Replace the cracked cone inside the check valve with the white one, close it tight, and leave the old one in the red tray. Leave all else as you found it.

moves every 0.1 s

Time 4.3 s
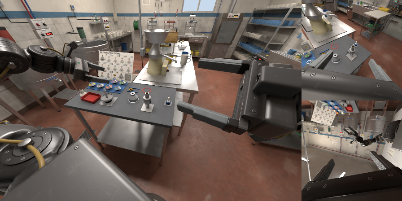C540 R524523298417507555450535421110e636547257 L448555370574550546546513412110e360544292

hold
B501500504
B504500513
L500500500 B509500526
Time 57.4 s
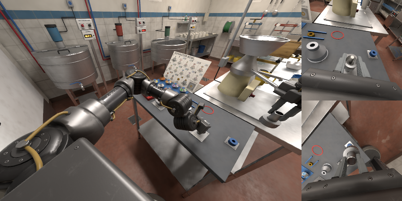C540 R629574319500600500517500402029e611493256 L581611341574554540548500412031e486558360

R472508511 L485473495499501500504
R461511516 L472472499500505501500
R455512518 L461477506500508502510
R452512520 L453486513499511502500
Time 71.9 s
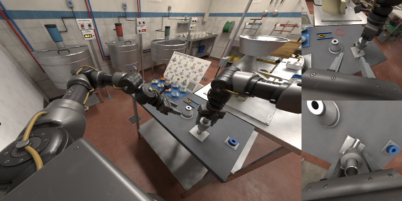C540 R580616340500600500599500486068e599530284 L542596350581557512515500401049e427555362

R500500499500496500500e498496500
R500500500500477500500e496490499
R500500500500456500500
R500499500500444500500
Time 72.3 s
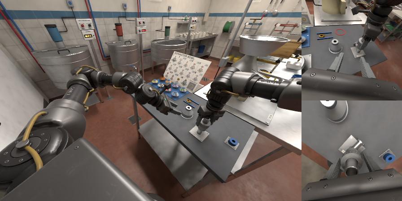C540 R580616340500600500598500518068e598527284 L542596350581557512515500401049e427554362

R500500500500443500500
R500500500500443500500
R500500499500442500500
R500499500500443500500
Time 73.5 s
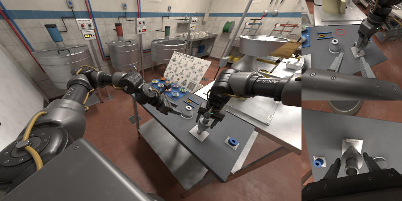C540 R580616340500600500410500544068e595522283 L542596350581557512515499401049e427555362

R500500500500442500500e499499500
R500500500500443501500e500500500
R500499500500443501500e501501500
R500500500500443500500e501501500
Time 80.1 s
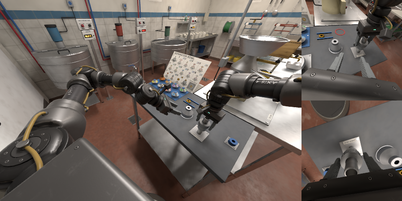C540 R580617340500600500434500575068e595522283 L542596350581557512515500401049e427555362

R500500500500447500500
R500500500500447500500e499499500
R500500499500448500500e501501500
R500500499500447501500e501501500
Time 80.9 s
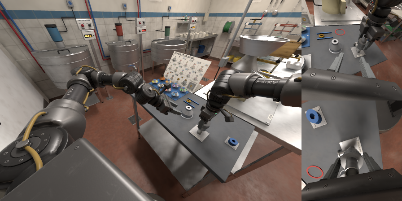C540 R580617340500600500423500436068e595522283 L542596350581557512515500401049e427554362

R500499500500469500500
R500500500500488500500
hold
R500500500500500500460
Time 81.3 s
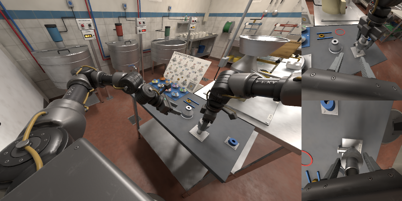C540 R580617340500600500444500417068e594521283 L542596350581557512515500401049e427555362

R500500499500500500460
R500500499500500500460
R500499500500501500460
R501499500500504500490
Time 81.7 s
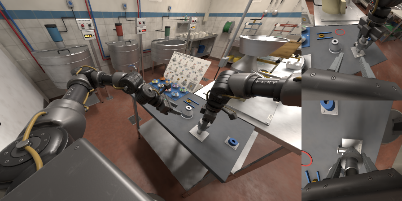C540 R580617340500600500444500417058e594521283 L542596350581557512515500401049e427555362

R501500500500522500490
R501500500500543500490
R501500500500553500500
R500500500500556500500
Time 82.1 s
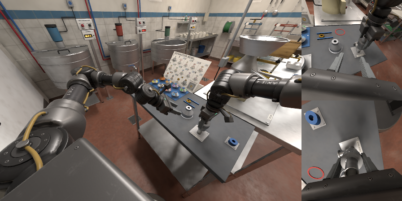C540 R580617340500600500416500446058e596525283 L542596350581557512515499401049e427555362

R500500500500556500500
R500500500500555500500
R500500500500555500500e503508501
R500500500500555500500
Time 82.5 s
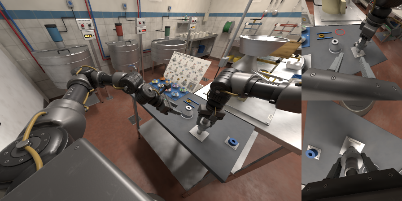C540 R580617340500600500406500534058e599530284 L542596350581557512515500401049e426555362

R500500500500555500500e501502500
R500500500500555500500e499497500
R500500500500555500500e499498500
R500500500500555500500e500500500
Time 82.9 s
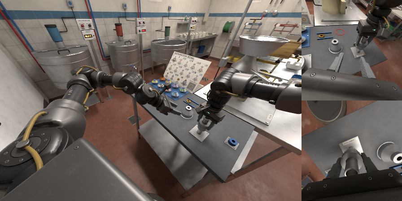C540 R580617340500600500459500591058e599530284 L542596350581557512515500401049e427555362

R500500500500555500500e500500500
R500500500500555500500e499500501
R500500500500555499500e499502501
R500500501500555500500e498499501
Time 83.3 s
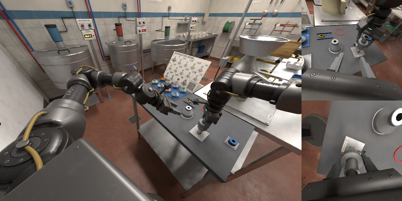C540 R580617340500600500537500593058e599530284 L542596350581557512515500401049e427555363

R500500501500556500500
R500500501500553500500e499501501
R500500501500545500500e499498500
R500500501500534500500e498497500
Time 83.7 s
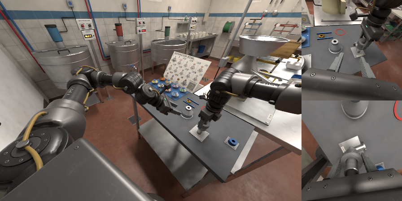C540 R580618340500600500591500542058e599530284 L542596350581557512515500401049e427555363

R500500501500529500500
R500500501500528500500
R500500501500529500500e499498500
R500500500500528500500
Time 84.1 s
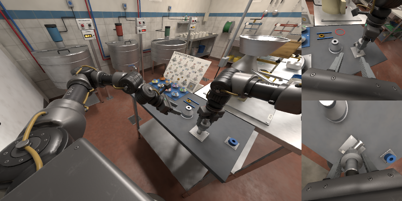C540 R580617340500600500600500507058e599530284 L542596350581557512515499401049e427554362

R500500499500518500500
hold
hold
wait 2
R500500499500502500520
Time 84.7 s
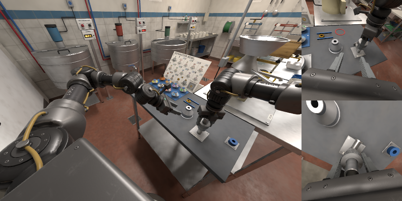C540 R580618340500600500599500488057e599531284 L542596350581557512515499401049e427555362

hold
hold
hold
hold
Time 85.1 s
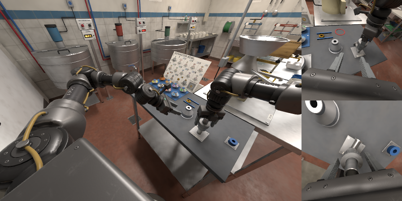C540 R580618340500600500599500486078e599531284 L542596350581557512515500401049e427555362

hold
R500497500
R500482501505499500500
R500467503510498501500
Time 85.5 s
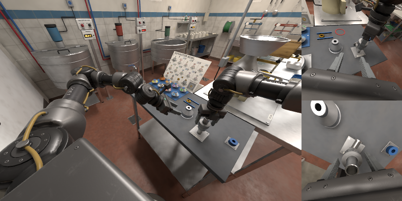C540 R580613340500600505599501487078e601529282 L542596350581557512515499401049e427554362

R500460503515496502500e527473477
R500462503517495502500
R500468500518495502500
R502475495518496502500
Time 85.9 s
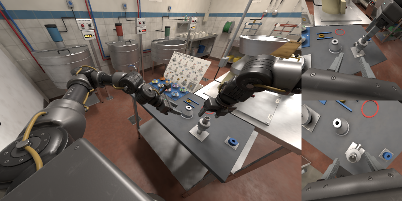C540 R580598341497596529600505494078e613520272 L542596350581557512515499401049e427555362

R504482487518496502500
R505488479518495501500
R506491474518495502500
R506493471518495502500
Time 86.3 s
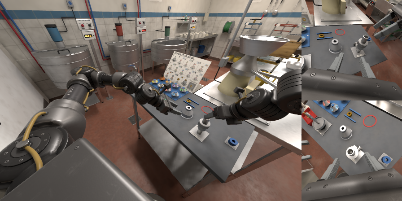C540 R582593334493586550600507502078e630520257 L542596350581557512515499401049e427555362

R505493471518495502500
R505493471517495502500e532514457
R505493471517496502500
R506493472516496501500
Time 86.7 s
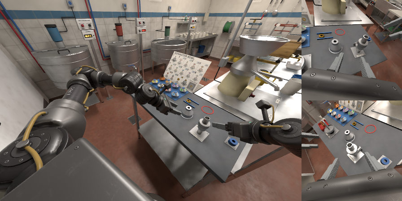C540 R585590320486568572599508511078e644527239 L542596350581557512515499401049e427554362

R505494478513496501500
R503496485509497501500
R501498492505498501500
hold
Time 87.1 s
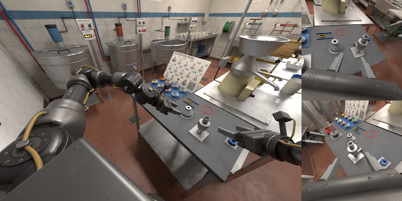C540 R586588314483559579598508516078e650535227 L542596350581557512515500401049e426555363

R499500501500500500500
hold
hold
hold
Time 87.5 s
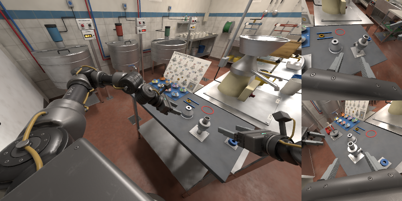C540 R586588314483559579598508516078e650535227 L542596350581557512515500401049e427555362

hold
hold
hold
hold
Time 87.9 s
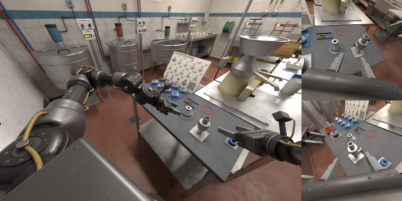C540 R586588314483559579598508516078e650535227 L542596350581557512515500401049e427554362

hold
hold
hold
hold
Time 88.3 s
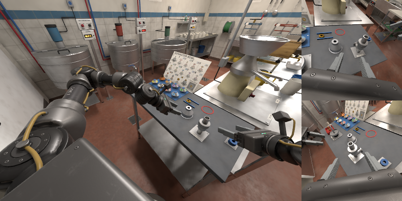C540 R586588314483559579598508516078e650535227 L542596350581557512515500401049e427554362

done
